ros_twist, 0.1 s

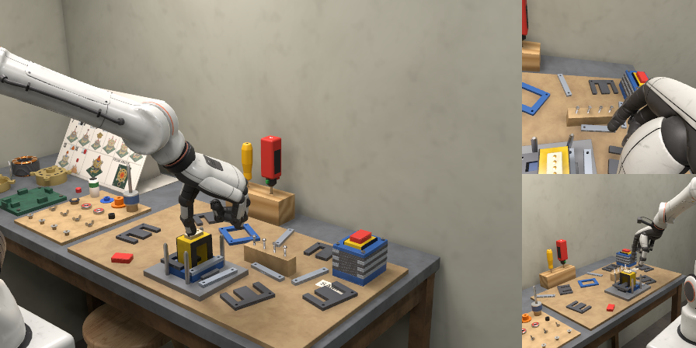R 485 -199 956, 14 22 -96, 82 -57 -1, 52, tips 21 16 177, 21 117 178, 9 62 106, -14 57 94, -30 56 85. Base. Camera -414 -1049 1496, 73 59 -33, 62 -78 -2

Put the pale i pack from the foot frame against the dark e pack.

twist: {linear: {x: 0.000, y: -0.001, z: -0.023}, angular: {x: 0.06, y: -0.06, z: 0.80}}
gripper: {position: 0.052}
thumb: {thumb_x: 0.000, thumb_y: 0.000, thumb_z: 0.000}
index: {index_x: 0.000, index_y: 0.000, index_z: 0.000}
middle: {middle_x: 0.000, middle_y: 0.000, middle_z: 0.000}
ring: {ring_x: 0.000, ring_y: 0.000, ring_z: 0.000}
little: {little_x: 0.000, little_y: 0.000, little_z: 0.000}
cmd_vel: {linear: {x: 0.000, y: 0.000}, angular: {z: 0.00}}
